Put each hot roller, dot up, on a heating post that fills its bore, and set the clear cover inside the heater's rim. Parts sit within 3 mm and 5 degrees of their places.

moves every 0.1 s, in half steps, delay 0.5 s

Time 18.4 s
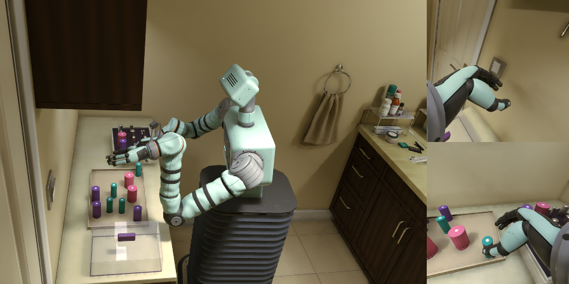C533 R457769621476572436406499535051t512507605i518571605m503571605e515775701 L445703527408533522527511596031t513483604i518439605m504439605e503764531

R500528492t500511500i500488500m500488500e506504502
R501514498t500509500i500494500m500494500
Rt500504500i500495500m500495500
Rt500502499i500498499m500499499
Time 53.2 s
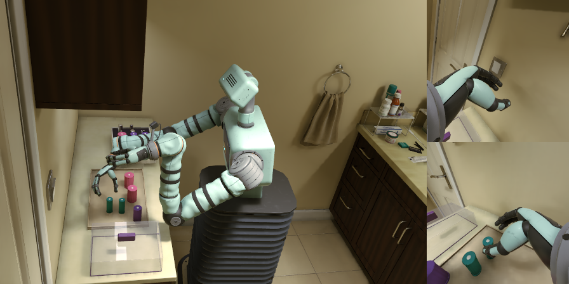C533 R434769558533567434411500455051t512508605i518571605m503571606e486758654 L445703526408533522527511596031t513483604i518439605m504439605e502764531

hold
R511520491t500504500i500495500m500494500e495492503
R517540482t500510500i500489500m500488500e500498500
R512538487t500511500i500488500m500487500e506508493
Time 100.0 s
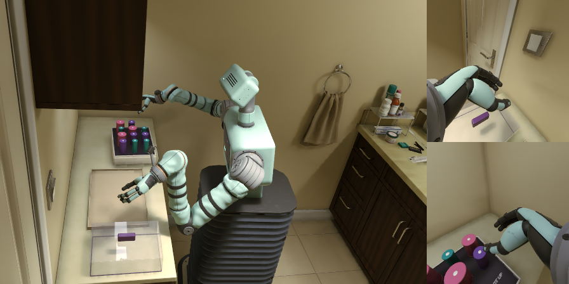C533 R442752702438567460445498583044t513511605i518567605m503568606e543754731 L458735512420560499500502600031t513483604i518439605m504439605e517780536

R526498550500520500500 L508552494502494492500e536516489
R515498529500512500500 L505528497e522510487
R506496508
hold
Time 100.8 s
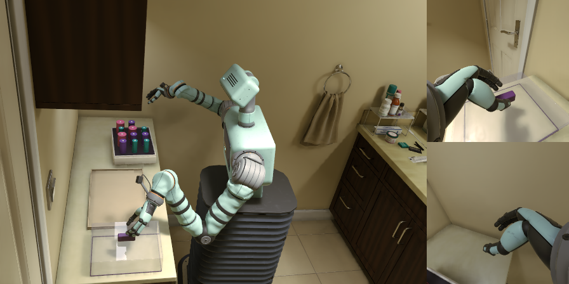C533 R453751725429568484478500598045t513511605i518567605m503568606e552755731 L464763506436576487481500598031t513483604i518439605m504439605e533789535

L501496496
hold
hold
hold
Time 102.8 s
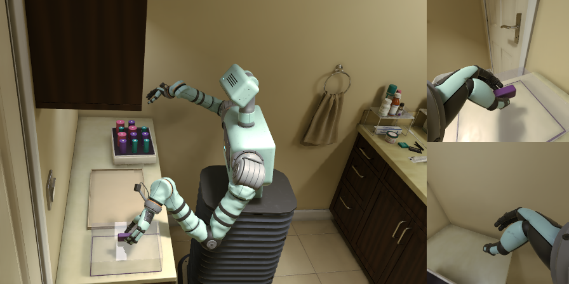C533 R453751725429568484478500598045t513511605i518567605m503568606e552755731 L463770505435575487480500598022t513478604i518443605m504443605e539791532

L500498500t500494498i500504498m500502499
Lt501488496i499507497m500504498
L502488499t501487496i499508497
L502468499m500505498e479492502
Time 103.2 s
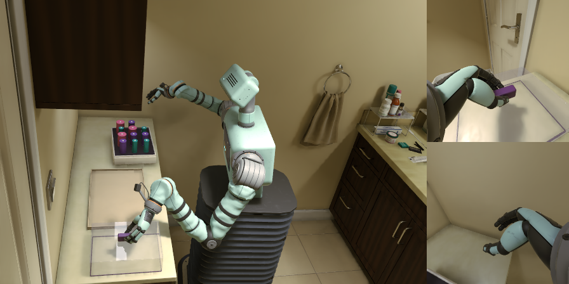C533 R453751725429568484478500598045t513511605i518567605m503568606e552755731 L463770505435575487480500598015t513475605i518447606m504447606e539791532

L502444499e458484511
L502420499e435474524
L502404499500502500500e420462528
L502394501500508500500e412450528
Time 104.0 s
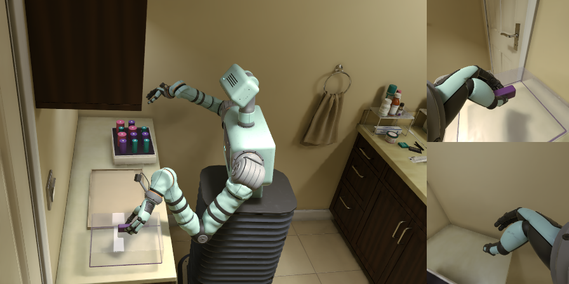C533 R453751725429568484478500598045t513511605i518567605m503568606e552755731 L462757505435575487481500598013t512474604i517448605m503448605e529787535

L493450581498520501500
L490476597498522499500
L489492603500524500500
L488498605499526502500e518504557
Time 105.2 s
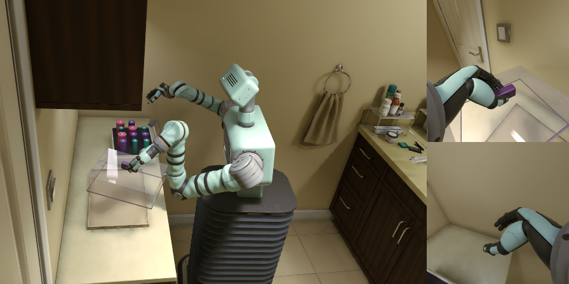C533 R453751725429568484478500598045t513511605i518567605m503568606e552755731 L457725546435575513524503597013t513474604i517448605m503448605e506765568

L502496501
hold
hold
hold
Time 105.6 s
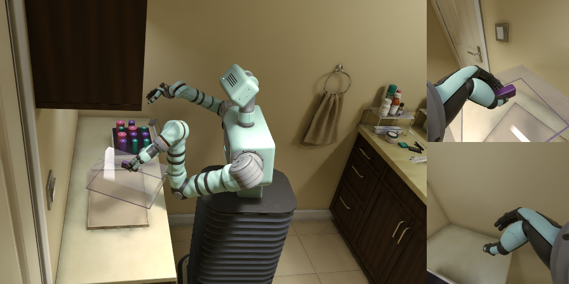C533 R453751725429568484478500598045t513511605i518567605m503568606e552755731 L457725546435575514524503597013t513474604i517448605m503448605e507765569

hold
hold
hold
hold
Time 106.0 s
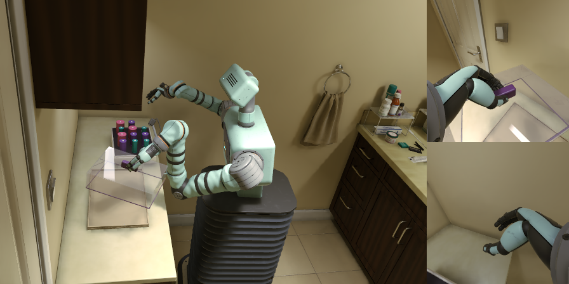C533 R453751725429568484478500598045t513511605i518567605m503568606e552755731 L457725547435575514524503597013t513474604i517448605m503448605e507765569

hold
hold
hold
hold
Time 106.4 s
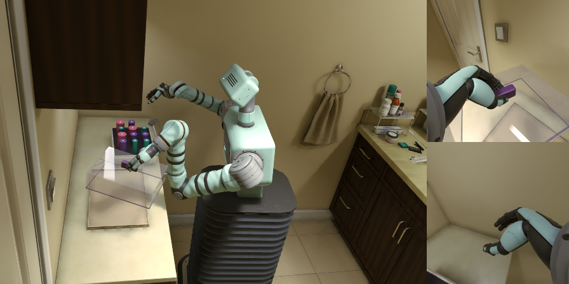C533 R453751725429568484478500598045t513511605i518567605m503568606e552755731 L457725547435575514524503597013t513474604i517448605m503448605e507765569

hold
hold
hold
hold
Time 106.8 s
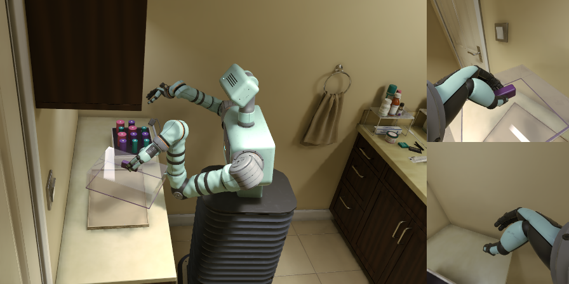C533 R453751725429568484478500598045t513511605i518567605m503568606e552755731 L457725547435575514524503597013t513474604i517448605m503448605e507765569

hold
hold
hold
hold
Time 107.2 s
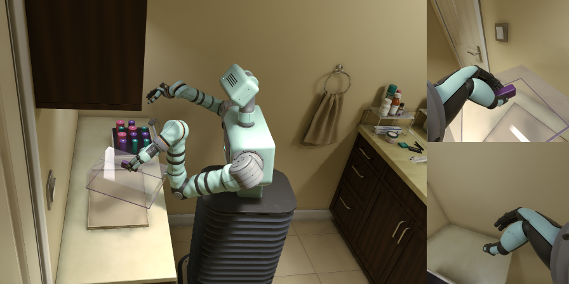C533 R453751725429568484478500598045t513511605i518567605m503568606e552755731 L457725547435575514524503597013t513474604i517448605m503448605e507765569

hold
Lt500489497
hold
hold
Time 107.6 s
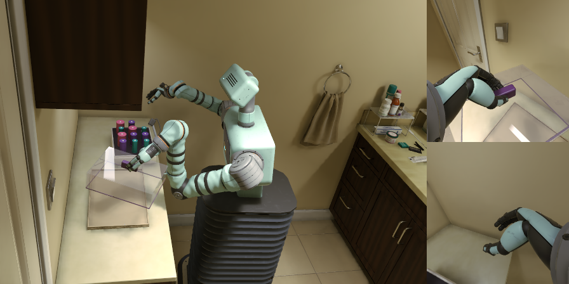C533 R453751725429568484478500598045t513511605i518567605m503568606e552755731 L457725547435575514524503597013t513474604i517448605m503448605e507765569

hold
hold
hold
hold
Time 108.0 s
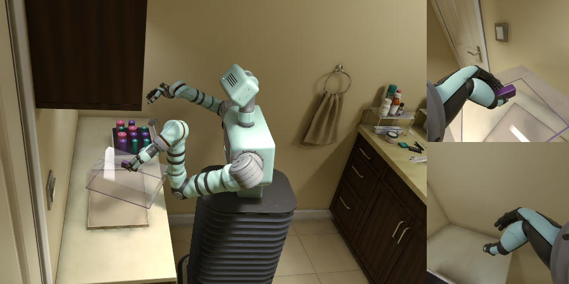C533 R453751725429568484478500598045t513511605i518567605m503568606e552755731 L457725547435575514524503597013t513474604i517448605m503448605e507765569

hold
hold
hold
hold
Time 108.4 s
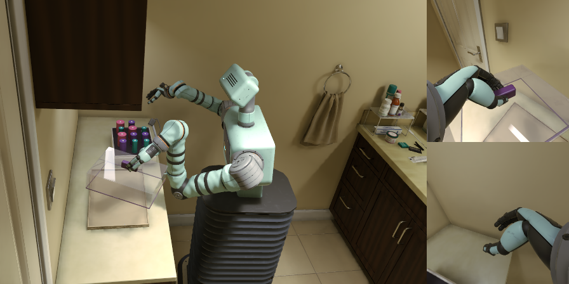C533 R453751725429568484478500598045t513511605i518567605m503568606e552755731 L457725547435575514524503597013t513474604i517448605m503448605e507765569

hold
hold
hold
hold
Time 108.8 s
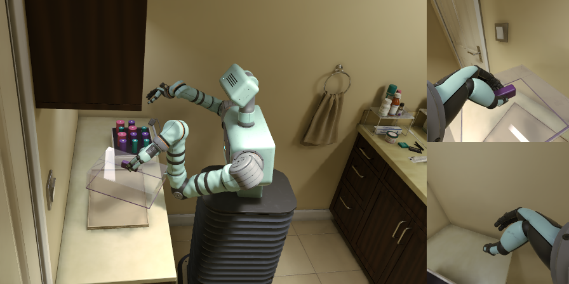C533 R453751725429568484478500598045t513511605i518567605m503568606e552755731 L457725547435575514524503597013t513474604i517448605m503448605e507765569

hold
hold
hold
hold
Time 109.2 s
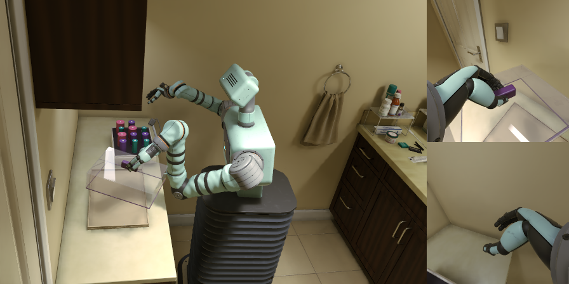C533 R453751725429568484478500598045t513511605i518567605m503568606e552755731 L457725547435575514524503597013t513474604i517448605m503448605e507765569

hold
hold
hold
hold
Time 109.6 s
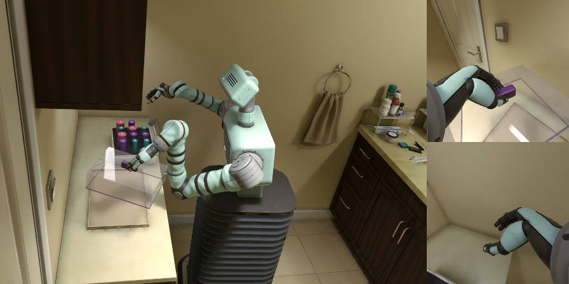C533 R453751725429568484478500598045t513511605i518567605m503568606e552755731 L457725547435575514524503597013t513474604i517448605m503448605e507765569

hold
hold
hold
hold
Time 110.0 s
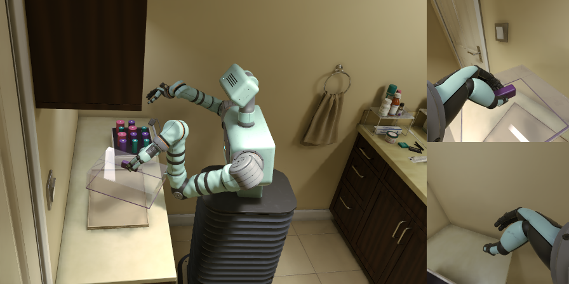C533 R453751725429568484478500598045t513511605i518567605m503568606e552755731 L457725547435575514524503597013t513474604i517448605m503448605e507765569

hold
hold
hold
hold
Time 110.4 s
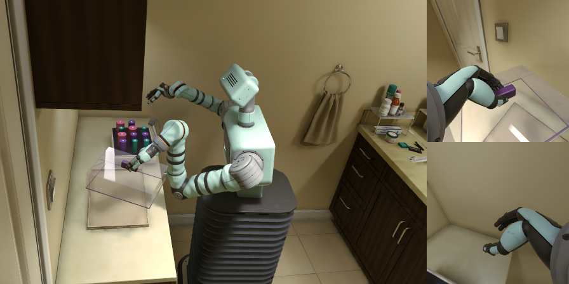C533 R453751725429568484478500598045t513511605i518567605m503568606e552755731 L457725547435575514524503597013t513474604i517448605m503448605e507765569

hold
hold
hold
hold
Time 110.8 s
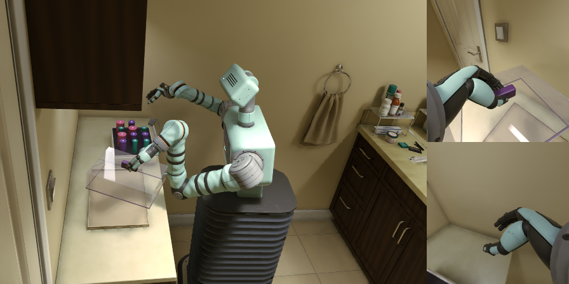C533 R453751725429568484478500598045t513511605i518567605m503568606e552755731 L457725547435575514524503597013t513474604i517448605m503448605e507765569

hold
hold
hold
hold
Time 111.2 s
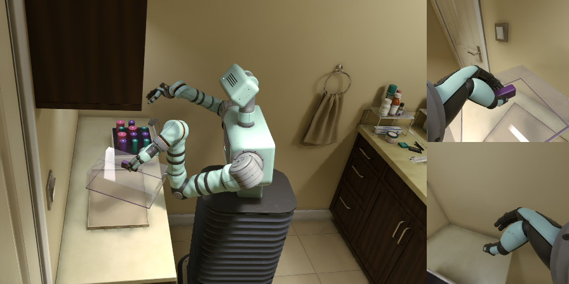C533 R453751725429568484478500598045t513511605i518567605m503568606e552755731 L457725547435575514524503597013t513474604i517448605m503448605e507765569

hold
hold
hold
hold
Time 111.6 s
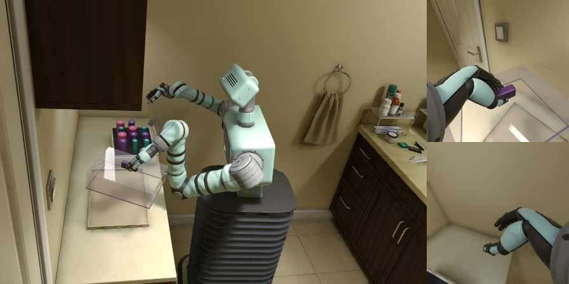C533 R453751725429568484478500598045t513511605i518567605m503568606e552755731 L457725547435575514524503597013t513474604i517448605m503448605e507765569

hold
hold
hold
hold
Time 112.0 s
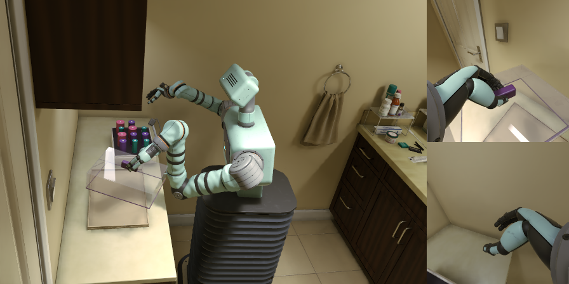C533 R453751725429568484478500598045t513511605i518567605m503568606e552755731 L457725547435575514524503597013t513474604i517448605m503448605e507765569

hold
hold
hold
hold
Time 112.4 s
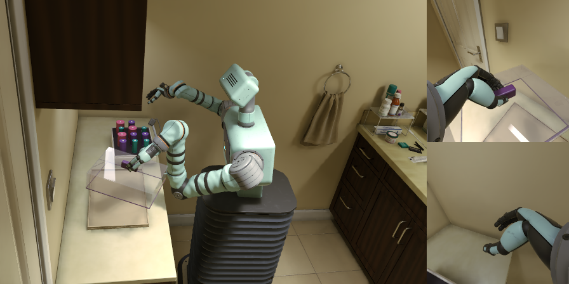C533 R453751725429568484478500598045t513511605i518567605m503568606e552755731 L457725547435575514524503597013t513474604i517448605m503448605e507765569

hold
hold
hold
L493498511500512500500
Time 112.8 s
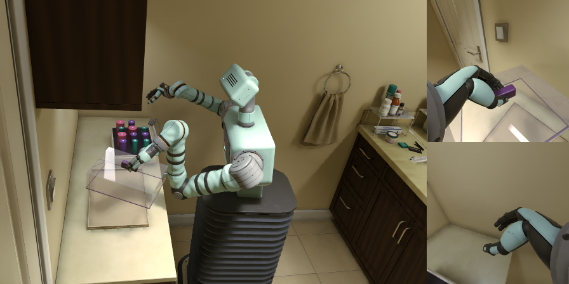C533 R453751725429568484478500598045t513511605i518567605m503568606e552755731 L457725547435575514524503597013t513474604i517448605m503448605e507765569

L479500523498522499500e498504485
L476500529498522499500t500488496i501507498e496504478
L477500531498522499500e495504482
L479500532498524499500e495504482
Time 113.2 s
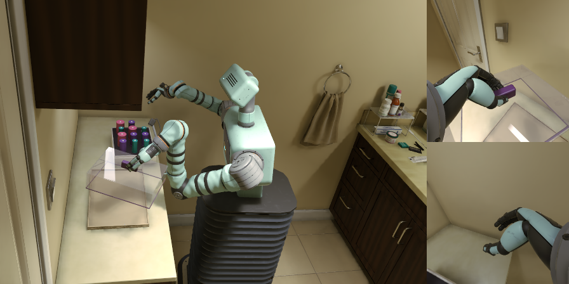C533 R453751725429568484478500598045t513511605i518567605m503568606e552755731 L457725547435575514524503597013t513474604i517448605m503448605e507765569

L480500534498524499500e495502482
L483500539499524502500e495502480
L486500544499524502500e495502480
L486500544498524499500e492500477
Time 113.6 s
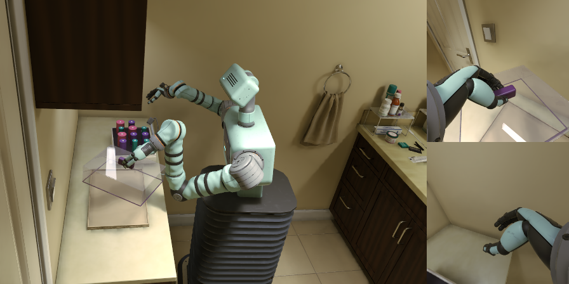C533 R453751725429568484478500598045t513511605i518567605m503568606e552755731 L452726553439576523540504592013t512474604i518448605m503448605e506765566

L487500548498526499500e490498468
L487502563498532499500e485494455
L487504579498536499500t503488496m500506497e479486440
L488504584498536499500e477478440
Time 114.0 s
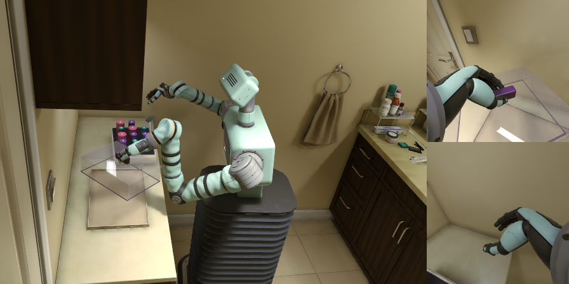C533 R453751725429568484478500598045t513511605i518567605m503568606e552755731 L448727561443576531554506584013t511474604i519449605m503447605e505766563

L490502582498536499500e472466436
L492502583498534499500e466452433
L493502581500530500500e467444445
L494500581500528500500e475454479
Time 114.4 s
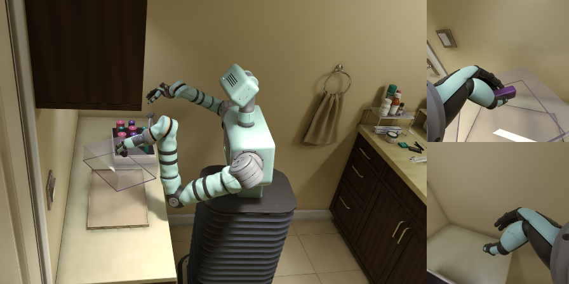C533 R453751725429568484478500598045t513511605i518567605m503568606e552755731 L444728578453578542573508568013t511474604i519449605m503447605e502764553

L497500586500528500500e477456502
L499498595500526500500e477454515
L502496598500524500500e479448523
L505494603500522500500e477434525
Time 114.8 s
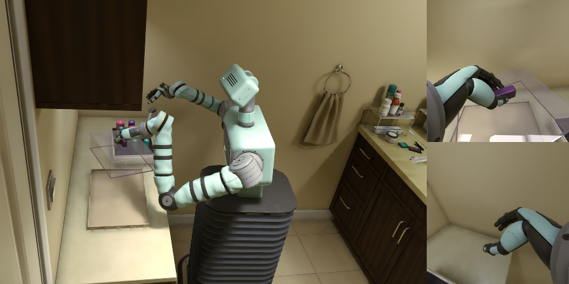C533 R453751725429568484478500598045t513511605i518567605m503568606e552755731 L441730597464579550587509548013t513474604i519449605m503448604e495755541

L507494605500520500500e476422529
L507494603500512500500e481418540
L507492603e491428562
L509492604502502501500e503452582
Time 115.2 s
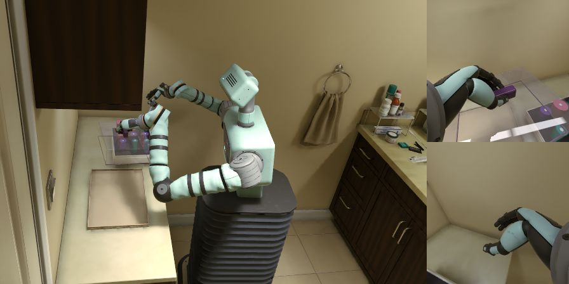C533 R452751725429568484478500598045t513511605i518567605m503568606e552755731 L441731618475580554595508531013t513474604i519448605m503448604e490744545

L509496606e514468593
L509506604e521464591
L510518594e525456577
L509540558e516468548
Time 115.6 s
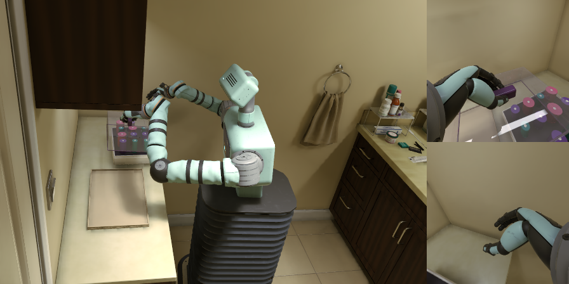C533 R452751725429568484478500598045t513511605i518567605m503568606e552755731 L442732642481581555597508522013t513474604i519448605m503448604e486728555

L506558522e505486514
L503560503e500492500
L503554497e500490500
L503540497e501488502
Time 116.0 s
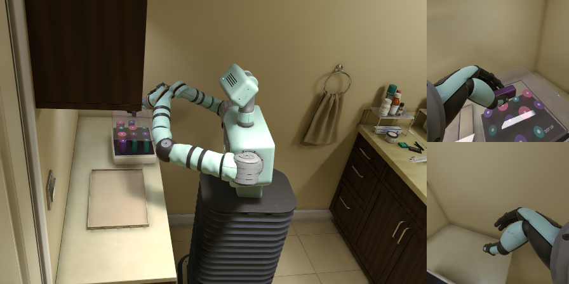C533 R453751725429568484478500598045t513511605i518567605m503568606e552755732 L443735665481581555597508522013t513474604i519448605m503448604e490719574

L505526497e501490502
L505512497e501492502
hold
hold
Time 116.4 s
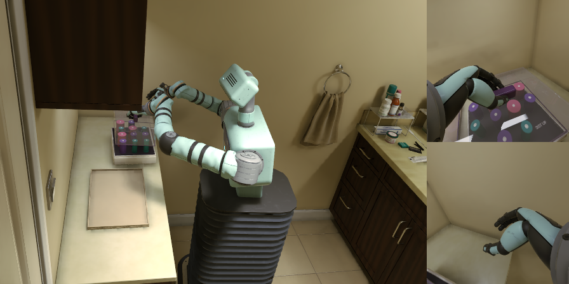C533 R452751725429568484478500598045t513511605i518567605m503568606e552755732 L443748668481580556597508522013t513474604i519448605m503448604e491716575

hold
hold
L501500496505498504500
L498504493509496505500e499500498
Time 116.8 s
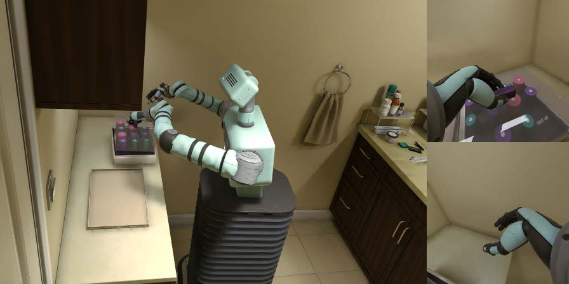C533 R453751725429568484478500598045t513511605i518567605m503568606e552755732 L443753668481580556597508522013t513474604i519448605m503448604e491715575

L498508493505496504500i499507498m501504498
L501510496e504494509
L505506504e507490514
L508500510e508492517
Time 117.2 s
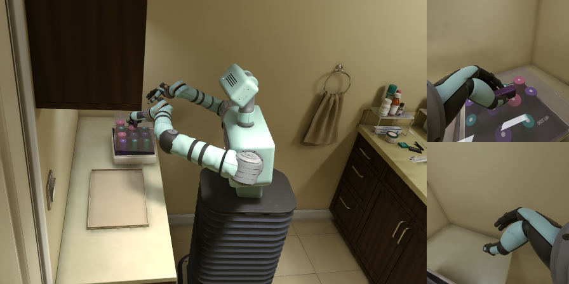C533 R453751725429568484478500598045t513511605i518567605m503568606e552755732 L443753668480580556597508522013t513474604i519448605m503448604e491715575

L510498509502500499500e506492516
L509498505503500497500e505490512
L503502497504500495500
L498508493505500491500
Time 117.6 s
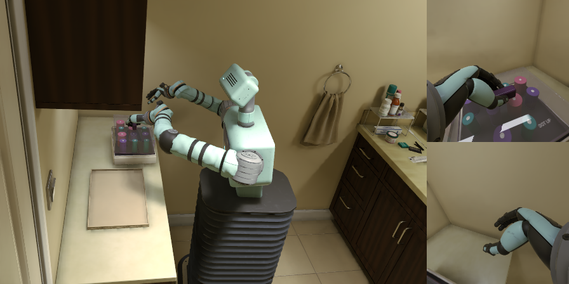C533 R452751725429568484478500598045t513511605i518567605m503568606e552755731 L442756668477578559596510524013t513474604i518448605m504448604e491714576

L492508492505500491500
L492506490504500495500
L496500491
hold
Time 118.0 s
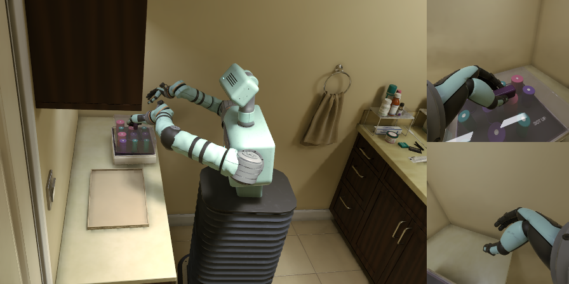C533 R453751725429568484478500598045t513511605i518567605m503568606e552755731 L443757669479577560597507525013t513474604i518448605m504448604e492712577

hold
hold
Lt502491498i499506498m500504499
L505492497t501497500i500502500m500501500
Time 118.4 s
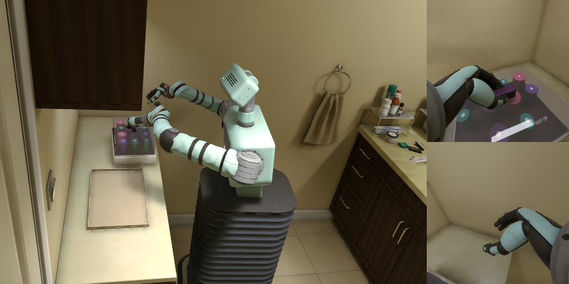C533 R453751725429568484478500598045t513511605i518567605m503568606e552755731 L441759668483576562597502525013t513474604i518448605m504448604e491714575

L505490497t500501500i500499500m500499500
L502488499t500501500i500499500
L502472499t500501500i500498500m500498500
L505454495t500502500i500497500m500497500
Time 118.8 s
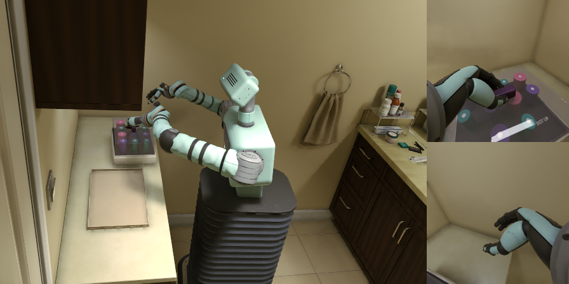C533 R453751725429568484478500598045t513511605i518567605m503568606e552755731 L441759668483577562597502525013t513474604i518448605m504448604e491714575

L512436485502502501500t500505500i500493500m500494500e495460480
L525424469502504499500t500510500i500489500m500490500
L545432450502508499500m500491500
L559448435502510499500
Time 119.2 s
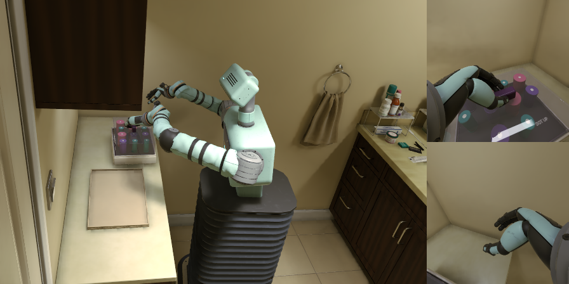C533 R453751725429568484478500598045t513511605i518567605m503568606e552755731 L442757668483577562597502525017t513476604i518447605m504447605e491713575

L562464432502510499500t500503500
L558472439502508499500
L546482452501506498500e501478451
L534488466
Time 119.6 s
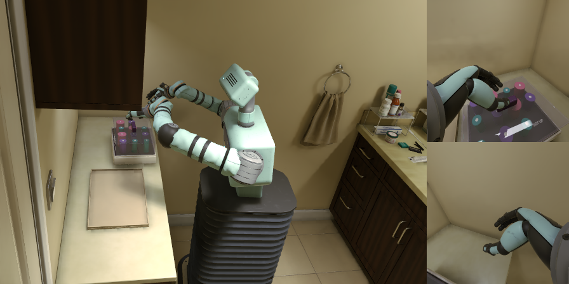C533 R453751725429568484478500598045t513511605i518567605m503568606e552755731 L447742662485576564598501522034t513484604i518437605m504437605e488702565

L517492482
L506496493
L503496497500502500500
hold
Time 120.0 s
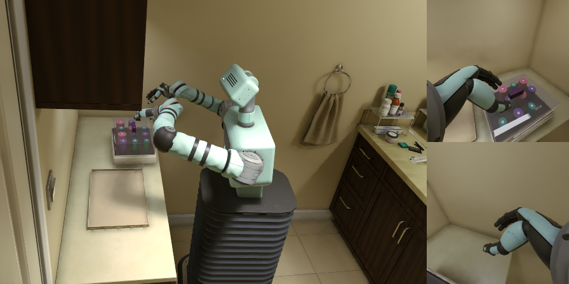C533 R453751725429568484478500598045t513511605i518567605m503568606e552755731 L459736649488574566599501516039t513486604i518435605m504435605e487697550

hold
hold
L502498499
hold
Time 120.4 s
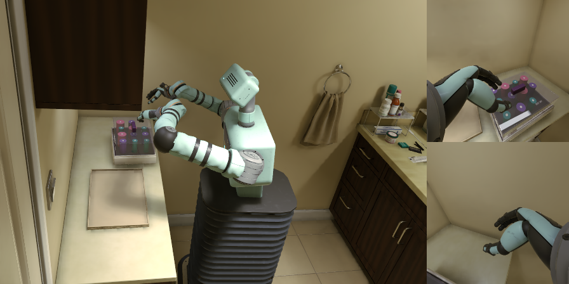C533 R453751725429568484478500598045t513511605i518567605m503568606e552755731 L461735647489575566599501515039t513487604i518435605m504435605e487695547

hold
hold
hold
hold
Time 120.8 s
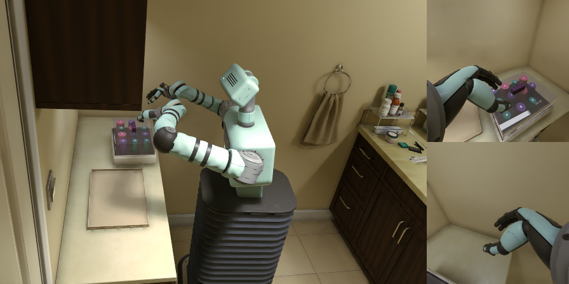C533 R453751725429568484478500598045t513511605i518567605m503568606e552755731 L461735647490575566599500515039t513487604i518435605m504435605e487695547

hold
hold
hold
hold
